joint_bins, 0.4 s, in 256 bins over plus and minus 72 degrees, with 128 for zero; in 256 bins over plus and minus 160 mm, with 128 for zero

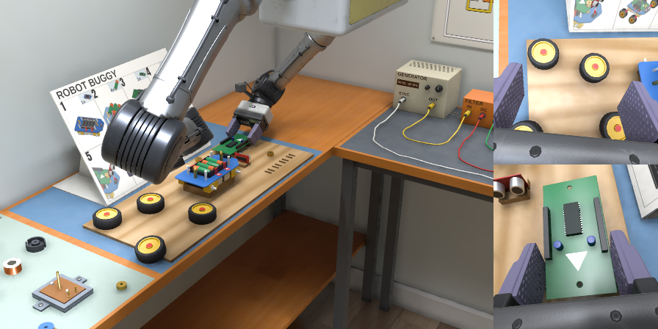R joints 33 37 -81 46 -31 57 -132, 417 -269 883, -1 84 -54, 100 1 -1, 63. L joints -5 55 -58 125 -32 -51 -100, 311 224 1038, 78 -17 -61, -21 -98 0, 94. Torso joints 639. Base. Camera -602 1199 1672, 51 -74 -44, -83 -56 -1

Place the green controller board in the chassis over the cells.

134 142 120 165 126 108 143 137 128 128 128 128 128 128 128 255 128 128 128 128
